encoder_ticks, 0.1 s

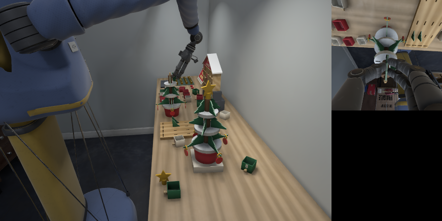R joints 106 -3 -118 76 -67 53 -89, 686 200 289, -51 8 -85, -20 -98 3, 0, tips 0 -11 176, 15 11 178, -15 9 178. Torso joints 796. Base. Camera 356 -969 611, 19 88 -43, 97 -23 -6
3249,2019,709,2918,1289,2647,1038,0,0,-11,176,15,11,178,-15,9,178,796,0,0,2048

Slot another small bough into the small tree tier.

3250,2014,702,2910,1287,2658,1027,0,0,4,169,15,1,174,-15,-3,173,795,0,0,2048
